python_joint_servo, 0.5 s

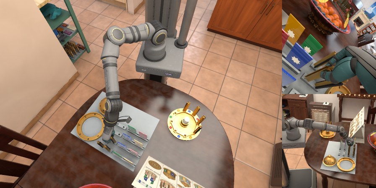R joints 50 67 58 83 -95 38 58, 628 -119 120, 0 0 -100, 96 -28 0, 2, tips 13 29 104, 13 51 105, 6 37 60. Torso joints 581. Base. Camera 776 93 918, -48 -13 -87, -22 97 -2
arm.servo_j([0.867, 1.173, 1.014, 1.442, -1.651, 0.665, 1.016])
arm.gripper.move(0.002)
arm.move_thumb(0.013, 0.029, 0.104)
arm.move_index(0.013, 0.051, 0.105)
arm.move_middle(0.006, 0.037, 0.060)
torso.move(0.581)
base.move(0.000, 0.000, 0.000)

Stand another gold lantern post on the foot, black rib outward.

arm.servo_j([0.917, 1.089, 1.125, 1.445, -1.522, 0.760, 0.898])
arm.gripper.move(0.000)
arm.move_thumb(0.013, 0.034, 0.103)
arm.move_index(0.013, 0.046, 0.103)
arm.move_middle(0.006, 0.037, 0.055)
